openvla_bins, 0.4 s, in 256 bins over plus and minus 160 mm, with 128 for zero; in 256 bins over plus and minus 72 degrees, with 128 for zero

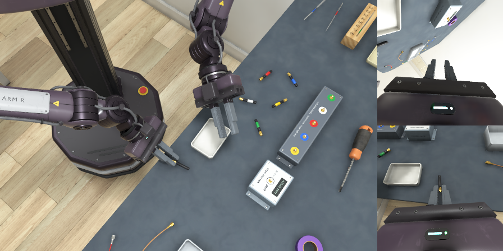R -44 89 890, 66 58 48, -47 81 -35, 8. L 92 13 783, 24 96 -13, 77 -27 -58, 22. Camera 869, 0 -40 -92

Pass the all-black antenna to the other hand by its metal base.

131 129 123 128 128 128 0 128 128 128 128 128 128 51
